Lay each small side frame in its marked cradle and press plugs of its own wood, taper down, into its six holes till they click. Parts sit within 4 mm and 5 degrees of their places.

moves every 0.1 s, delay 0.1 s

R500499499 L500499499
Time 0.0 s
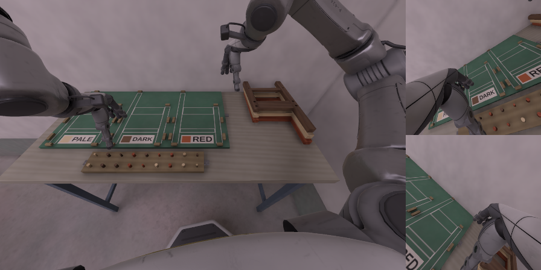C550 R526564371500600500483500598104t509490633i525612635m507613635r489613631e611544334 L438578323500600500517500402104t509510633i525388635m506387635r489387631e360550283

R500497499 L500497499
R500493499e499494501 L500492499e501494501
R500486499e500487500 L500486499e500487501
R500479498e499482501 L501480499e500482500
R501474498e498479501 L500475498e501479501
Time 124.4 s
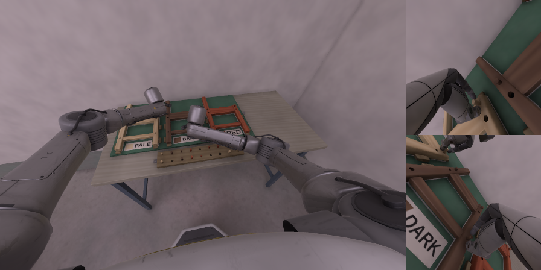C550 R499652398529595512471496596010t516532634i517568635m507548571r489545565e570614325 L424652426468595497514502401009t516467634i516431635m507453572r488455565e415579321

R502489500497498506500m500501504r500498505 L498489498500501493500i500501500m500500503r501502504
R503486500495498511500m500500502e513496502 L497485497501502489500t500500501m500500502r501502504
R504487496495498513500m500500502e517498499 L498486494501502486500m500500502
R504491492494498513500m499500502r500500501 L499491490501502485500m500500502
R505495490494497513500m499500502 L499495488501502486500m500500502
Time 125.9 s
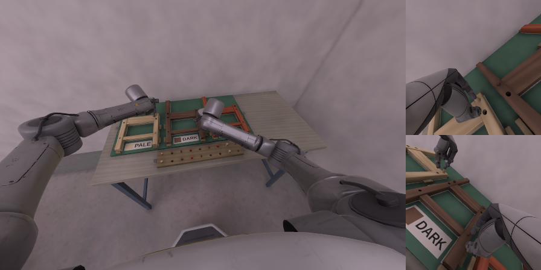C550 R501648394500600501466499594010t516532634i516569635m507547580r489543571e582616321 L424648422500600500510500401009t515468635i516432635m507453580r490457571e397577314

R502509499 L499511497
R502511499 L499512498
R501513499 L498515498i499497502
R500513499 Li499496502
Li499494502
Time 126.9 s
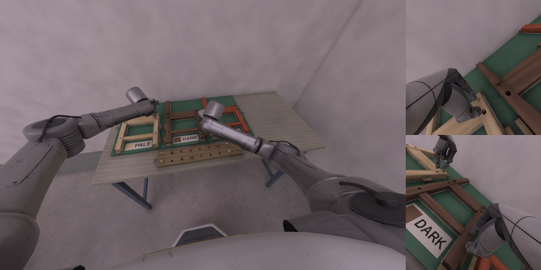C550 R501650396499600503467497594010t516532634i516569636m507547580r489543571e581618321 L423649423500600502510502401007t515468635i517435634m507453580r490457571e398579315

R499504499 L499514498i498488503
R499503499i500498499 L497515498i498488502
R499501499 Li498489502
R499499499 L497512497i498488502
R498497499i500498499 L497512495
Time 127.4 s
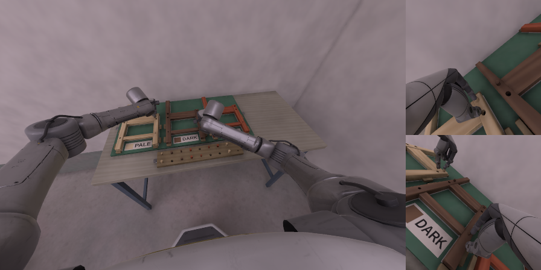C550 R501650395500600501467499594010t516532634i516569636m507548580r489543571e581617321 L423650423500600501510501401008t515468635i517434635m507453580r490457571e398579315

R498496499 L497512494i498487502e503501501
Li498487502
Ri500501500 Li498488502
Ri500501501 L498512497
Li497488502
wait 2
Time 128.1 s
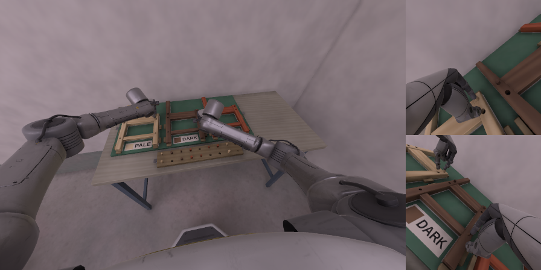C550 R501649394500600501467499594010t516532634i517569636m507548580r489543571e581617322 L423650422500600502510502400009t515468635i516431635m507453580r490457571e397579315

R499500501
R498500502
hold
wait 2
R499492499500498499500 L500500498
R497485496501496498500 L502489497498501501500
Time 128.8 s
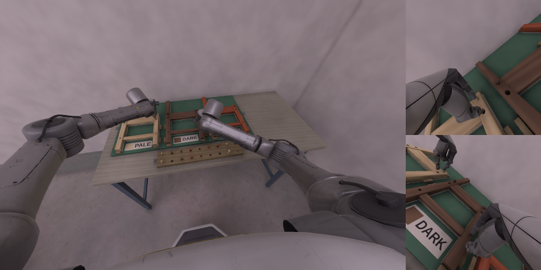C550 R500649395500600501467499594010t516532634i517569636m507548580r489543571e581617322 L423650422500600502510502400009t515468635i516431635m507453580r490457571e397579315

R494485488502492497500 L507482485499506503500
R491490477503489496500 L512479467501511504500i501506499
R489494470504487495500 L513485452501514505500i501510499e464490478
R486499467505487494500 L513492445501515505500i501509499e466492477
R486503468505486494500 L513499444501515506500i501505499e469495475
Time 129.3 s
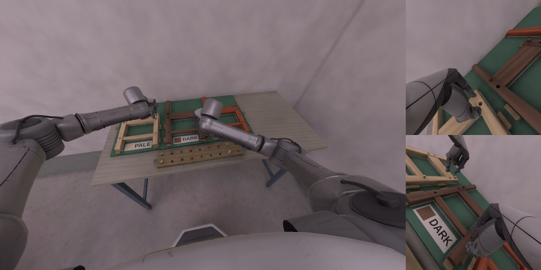C550 R497643385506600507450498587010t516532634i517568636m507548580r489543571e583615321 L428643408493600503494502400011t515468635i516428636m507453580r490457571e382573305

R486505469504486494500 L513501445501515505500
R486504469504486494500 L513500445501515505500
R486504468504486494500e499499501 L513499444500515505500
R487504468504486495500 L513498444500515506500
R488507470503486495500 L513498444501515506500e482493480
